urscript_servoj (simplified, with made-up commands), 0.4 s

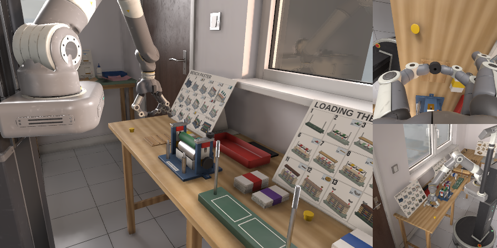R joints -61 44 -1 101 -9 40 27, 335 485 96, 0 1 -100, 93 37 1, 21, tips 0 -23 157, 30 95 176, 0 21 159, -30 95 176. Torso joints 755. Base. Camera 236 -723 463, 21 92 -32, 98 -22 2
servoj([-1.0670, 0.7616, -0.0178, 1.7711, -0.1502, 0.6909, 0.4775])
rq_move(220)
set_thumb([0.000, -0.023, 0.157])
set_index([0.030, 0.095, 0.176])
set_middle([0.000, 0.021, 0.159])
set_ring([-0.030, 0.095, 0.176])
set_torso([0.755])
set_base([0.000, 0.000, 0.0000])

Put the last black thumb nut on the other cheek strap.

servoj([-0.8537, 0.6308, 0.0521, 1.9466, -0.2163, 0.6433, 0.1516])
rq_move(245)
set_thumb([0.000, -0.014, 0.153])
set_middle([0.000, 0.006, 0.152])
set_base([0.000, 0.000, 0.0002])
